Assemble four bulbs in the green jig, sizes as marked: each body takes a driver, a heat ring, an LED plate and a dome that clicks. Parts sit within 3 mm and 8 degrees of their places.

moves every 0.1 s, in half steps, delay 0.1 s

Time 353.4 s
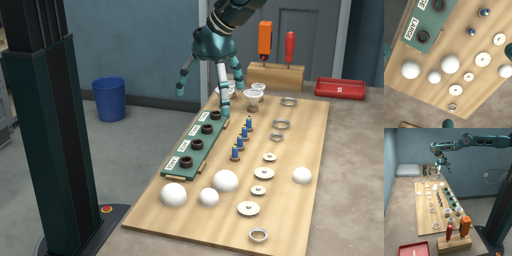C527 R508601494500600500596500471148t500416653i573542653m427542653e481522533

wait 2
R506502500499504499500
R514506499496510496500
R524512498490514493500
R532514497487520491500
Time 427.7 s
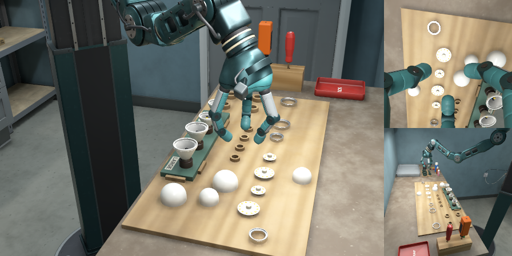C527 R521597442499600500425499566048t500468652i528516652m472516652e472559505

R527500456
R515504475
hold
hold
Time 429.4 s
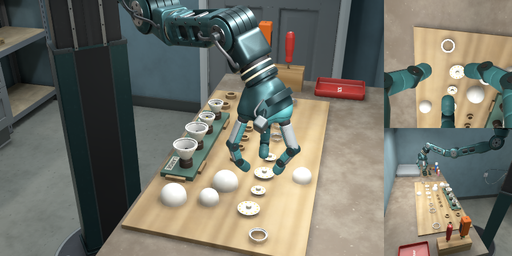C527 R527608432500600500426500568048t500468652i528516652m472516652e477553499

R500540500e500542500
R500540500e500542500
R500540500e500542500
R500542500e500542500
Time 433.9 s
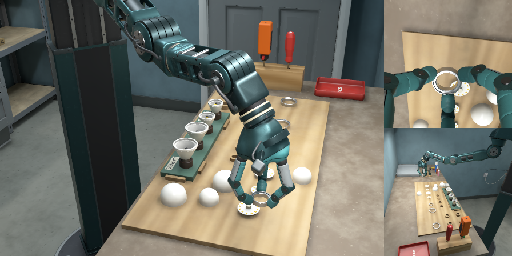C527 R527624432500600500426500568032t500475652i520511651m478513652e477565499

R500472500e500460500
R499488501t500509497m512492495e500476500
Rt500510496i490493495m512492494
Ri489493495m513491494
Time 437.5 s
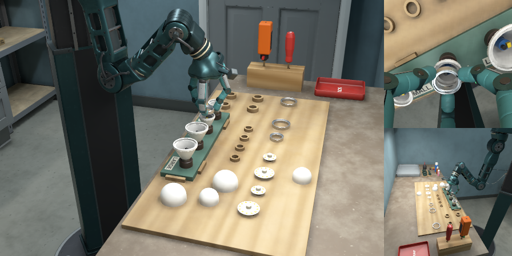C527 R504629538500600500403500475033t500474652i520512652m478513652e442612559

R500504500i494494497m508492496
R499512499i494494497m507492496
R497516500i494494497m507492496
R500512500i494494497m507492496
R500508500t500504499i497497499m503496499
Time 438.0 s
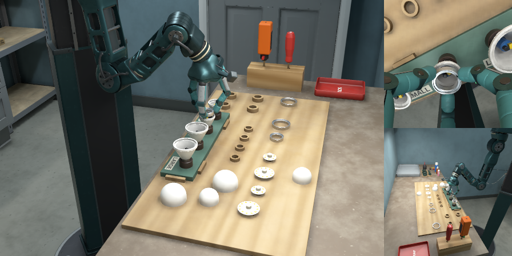C527 R504631538499600500403500475033t500474652i520512652m478513652e440612560

Rt500499500i501500500m500500501
Rm499500500
Rt500498500i501501500m499501500
Rt500498500i502501500m498501499
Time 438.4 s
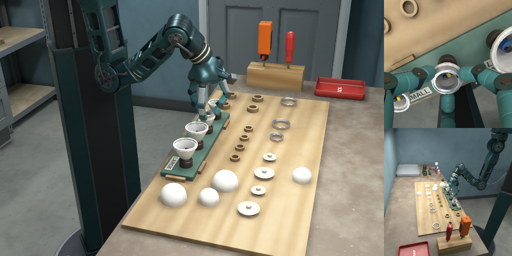C527 R504632538500600500403500475036t500473652i521512652m477513652e440612560

Rt500497500i503502500m497502500
Rt500497500i504502500
Ri504503500
Rt500498500m498501500
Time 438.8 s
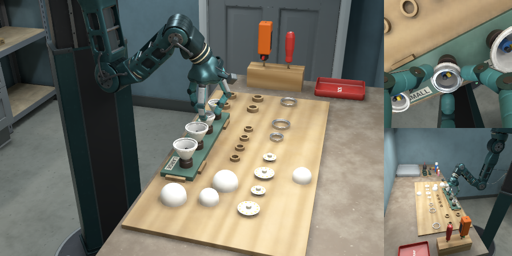C527 R504632538500600500403500475042t500470652i524514652m474515652e440612560

Ri503502500
hold
hold
hold
R503486500
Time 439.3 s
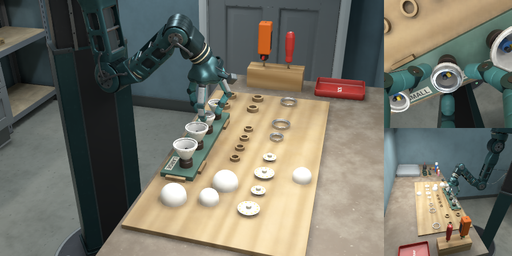C527 R504632538500600500403500475048t500468652i528516652m473516652e440612560

R510472498
R534472496500498500500
R562480492500496500500
R583492487500494500500
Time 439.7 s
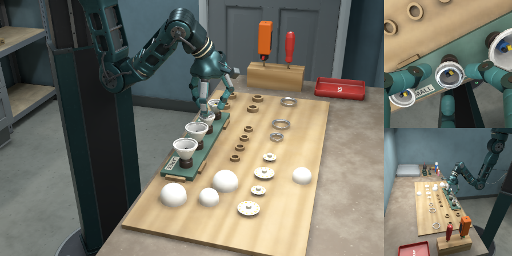C527 R509628537500600500403500474048t500468652i528516652m472516652e448611556

R594500486500494500500
R597506486499496499500
R597512486499496499500
R594522486500496497500
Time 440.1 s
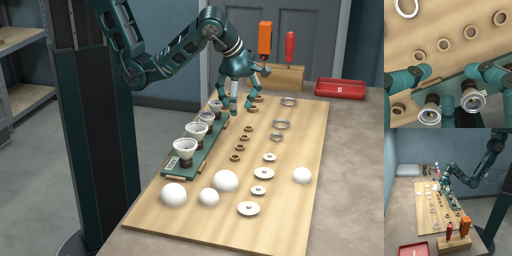C527 R527628535499600500404499471048t500468652i528516652m472516652e460607552

R591530486500496497500
R582540488
R566548490499498499500
R542550493
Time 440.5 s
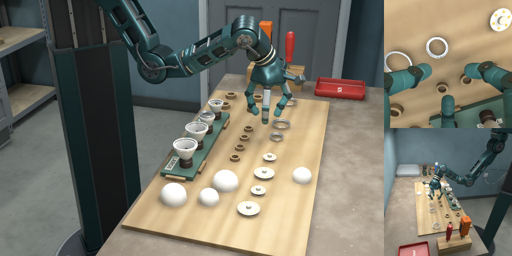C527 R546634532499600500405499469048t500468652i528516652m472516652e473601549

R520542496
R506526500
hold
hold
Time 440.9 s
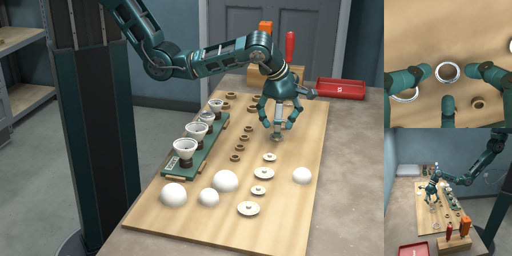C527 R552642531499600499405499468048t500468652i528516652m472516652e476599548

hold
R499514499
R499526499
R499526499
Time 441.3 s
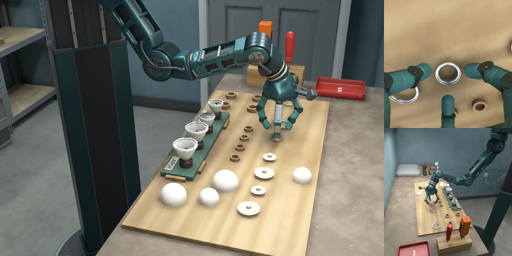C527 R552644531499600499405499468048t500468652i528516652m472516652e475600548

R500518500t500502500i499499500m502499500
R500512500t500504500i497498500m504498500
Rt500504500
R500502500t500504500i497498500m503498500
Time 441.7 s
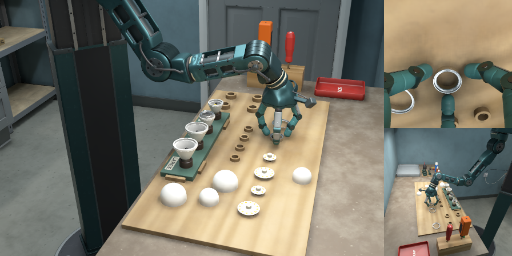C527 R552648531499600499405499468045t500470652i527516652m474515652e474600549

Rt500503500i497498500m503498500
Rt500500501i499500500m499500500
Rt500507498i491495497m509495497
Rt500513495i484491493m516491493
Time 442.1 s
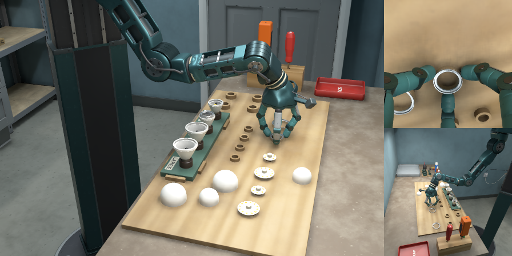C527 R552648531500600499405499468037t500473652i524514652m477513652e474600549

R500498500i486492494
R499492501t500510496i488493495m513493495
R494470503t500508497i489494496m511494495
R485446511500498500500t500507498i490494496m510494496
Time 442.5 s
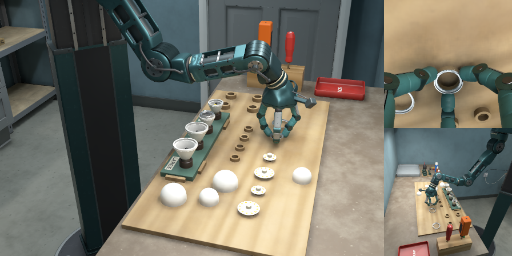C527 R552648531500600499405499468032t500476651i522513651m479512651e474600549

R464434527500496500500i491495497
R441434543501494501500
R424444553501492501500i490495496
R415458557501490501500t500506497i491495496m509495496
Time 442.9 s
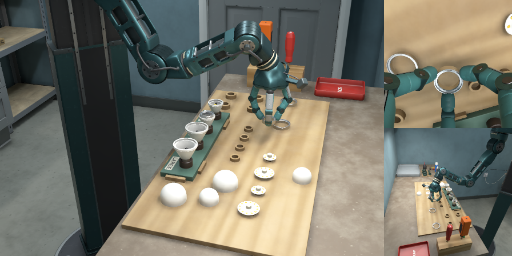C527 R545635537500600499406500466033t500476652i522513652m479512652e470603551

R410470562501488501500t500505498i492496497m508496497
R412480563500486503500i493496497m507496497
R415488560500486503500m508496497
R422496555501486501500i492496497m508496497
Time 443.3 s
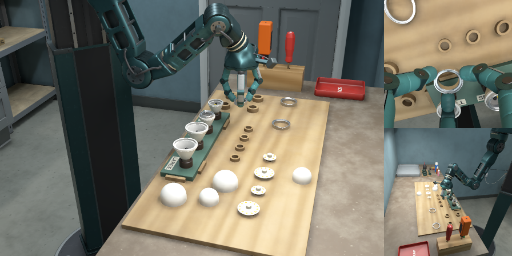C527 R526627549501600499409500458033t500475652i522513652m479512652e458608557

R438504544501488501500m508496497
R457510529500490503500m508496497
R478508515m508496497
hold
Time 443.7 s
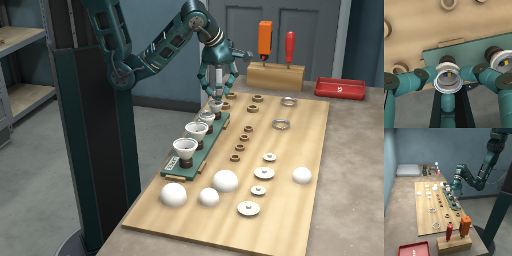C527 R512628559500600499414500450033t500475652i522513652m479512652e447611561

R500500500501500501500
hold
R500502500
R500512500
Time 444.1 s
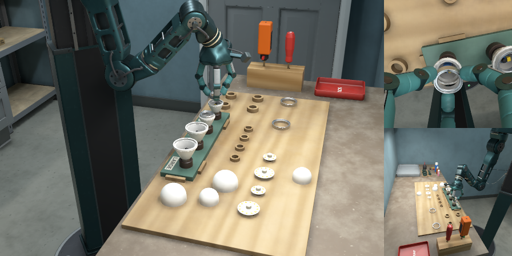C527 R511628559500600499414499449033t500475652i522513652m479512652e446611561

R500522500
R501520501
R501514501t500504499i494497498m507497498
R500508500t500501499i498499499m502499499
